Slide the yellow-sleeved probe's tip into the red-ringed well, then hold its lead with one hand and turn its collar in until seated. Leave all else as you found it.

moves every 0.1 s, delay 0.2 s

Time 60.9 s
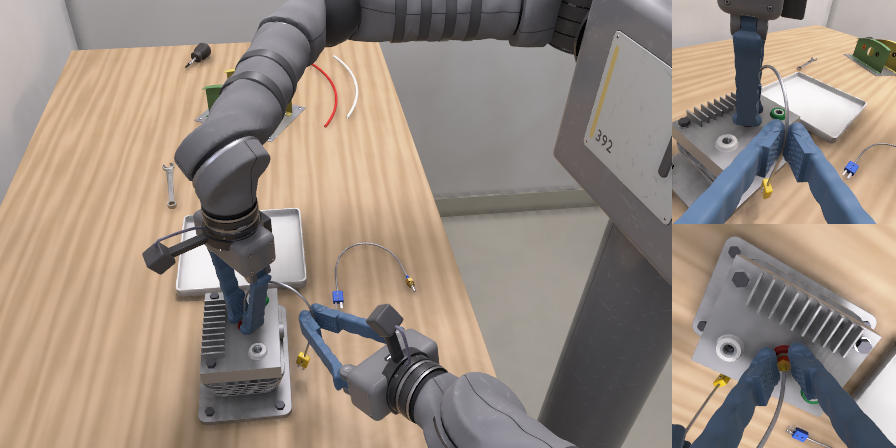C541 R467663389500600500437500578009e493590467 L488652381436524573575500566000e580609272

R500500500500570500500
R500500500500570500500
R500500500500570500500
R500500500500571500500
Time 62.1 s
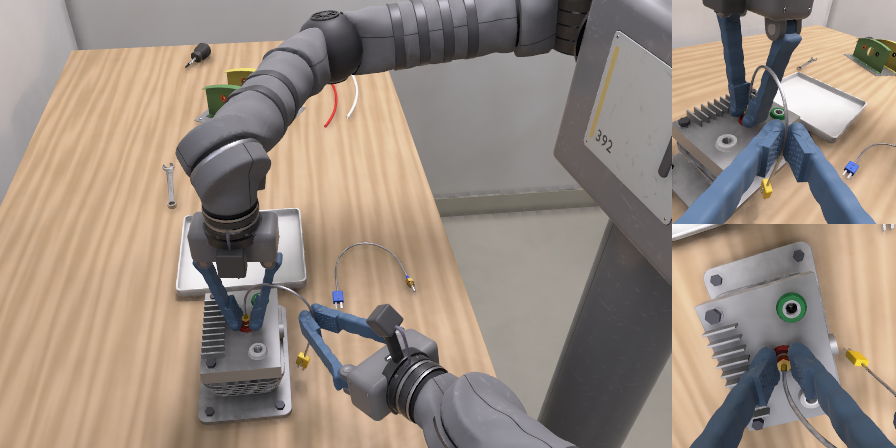C541 R467663389500600500600500491009e494604467 L488652381436524573575500566000e580609272

hold
hold
hold
R500500500500500500510
R500500500500500500508
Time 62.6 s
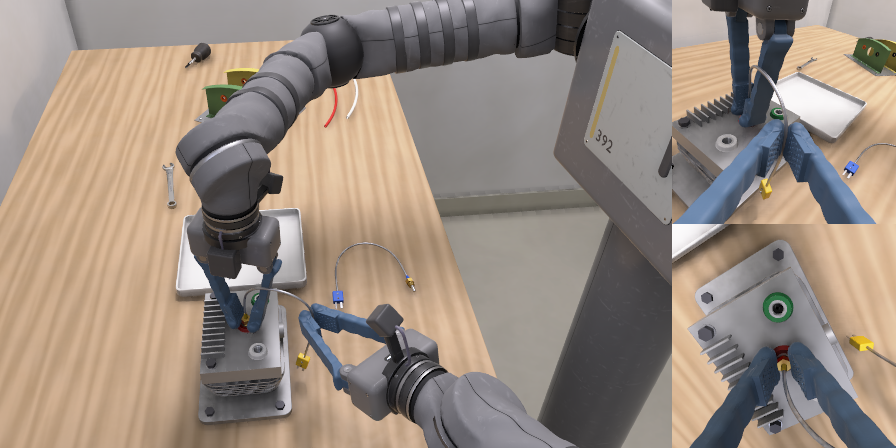C541 R467664389500600500597500476009e494606467 L488652381436524573575500566000e580609272

hold
hold
hold
hold
R500500500500488500500
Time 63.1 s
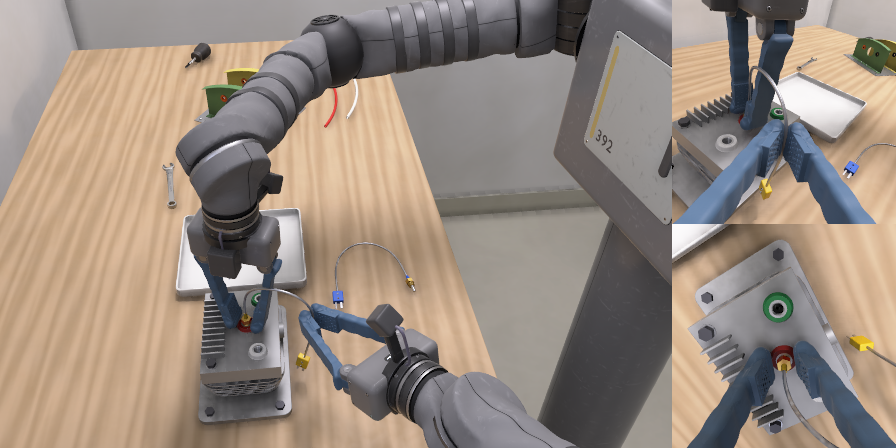C541 R467663389500600500597500476017e494606467 L488652381436524573575500566000e580609272

R500500500500468500500
R500500500500448500500
R500500500500436500500
R500500500500431500500
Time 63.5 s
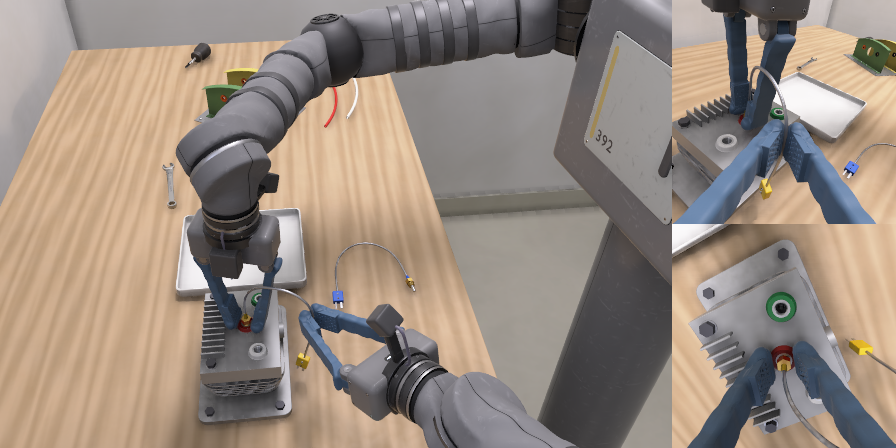C541 R467664389500600500599500488017e494605467 L488652381436524573575500566000e580609272

R500500500500430500500
R500500500500430500500
R500500500500430500500
R500500500500430499500e499488500
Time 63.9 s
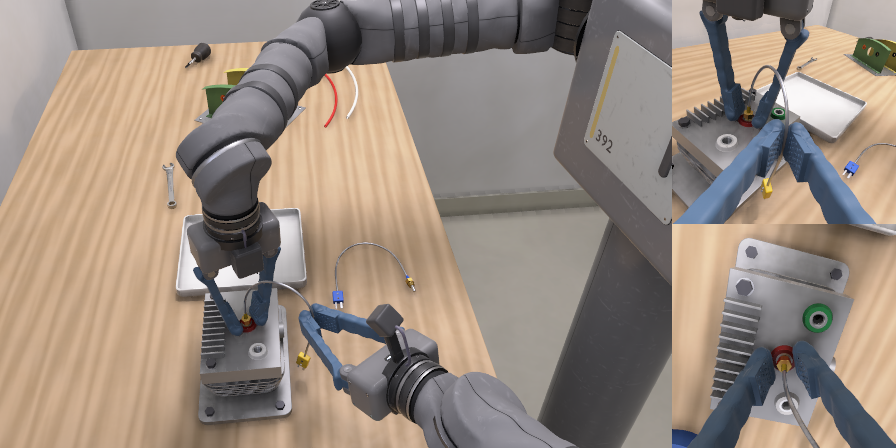C541 R467664389500600500582500557017e493600468 L488652381436524573575500566000e580609272

R500500500500430499500
R500500500500430500500
R500500500500430500500
R500500500500430500500
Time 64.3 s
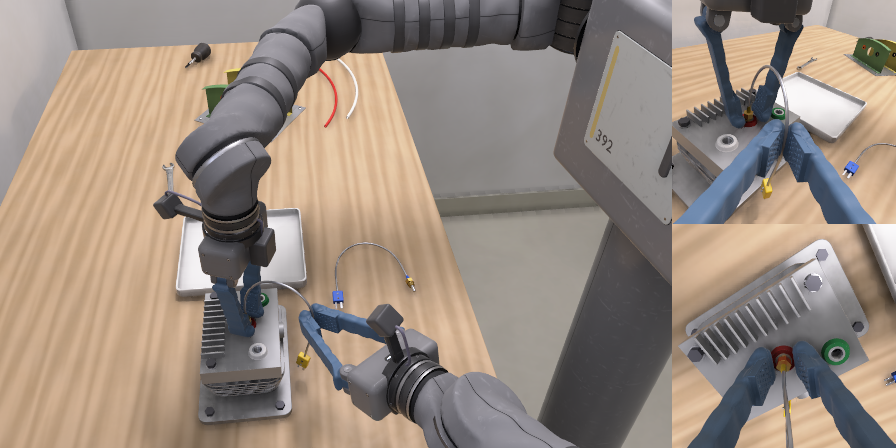C541 R467664389500600500518500598017e493595467 L488652381436524573575500566000e580609272

R500499500500430500500
R500500500499430500500
R500500500500430500500
R500500500500442499500
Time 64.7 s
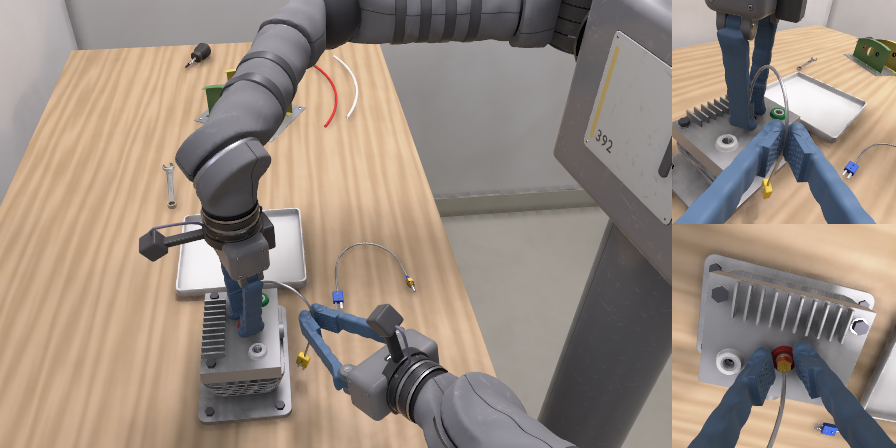C541 R467664388500600500443500582017e493590467 L488652381436524573575500566000e580609272

R500499500500462500500
hold
hold
hold
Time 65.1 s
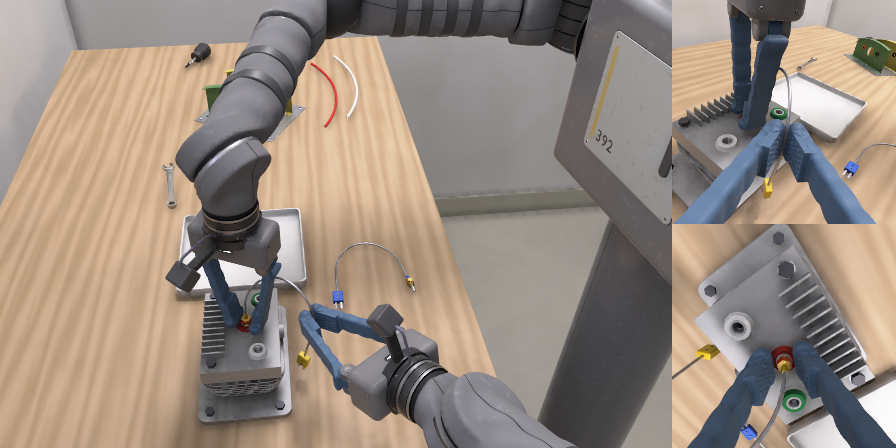C541 R467664388500600500404500529017e493587467 L488652381436524573575500566000e580609272

hold
R499500500500500500482
hold
hold
hold
